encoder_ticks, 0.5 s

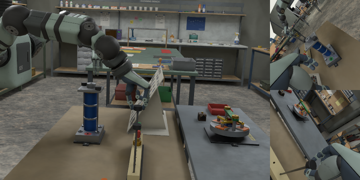R joints 129 39 25 60 26 -34 -60, 645 -411 248, 0 1 -100, 98 19 0, 11, tips 13 23 104, 13 56 105, 6 37 55, -8 34 49. L joints 145 57 46 121 39 -32 -89, 412 172 251, 0 0 -100, -26 97 0, 52, tips 12 -7 105, 20 -71 105, 5 -71 105, -9 -34 55. Torso joints 709. Base. Camera 677 -1355 502, -4 98 -21, 100 5 4
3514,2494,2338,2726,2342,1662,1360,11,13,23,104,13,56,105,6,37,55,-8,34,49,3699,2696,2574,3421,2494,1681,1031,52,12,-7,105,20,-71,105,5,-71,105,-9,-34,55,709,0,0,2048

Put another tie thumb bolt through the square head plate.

3600,2448,2305,2679,2300,1438,1249,0,14,36,100,15,41,101,6,38,53,-8,35,47,3700,2697,2574,3422,2495,1681,1031,52,13,-7,105,20,-72,105,5,-72,105,-9,-34,55,709,0,0,2048
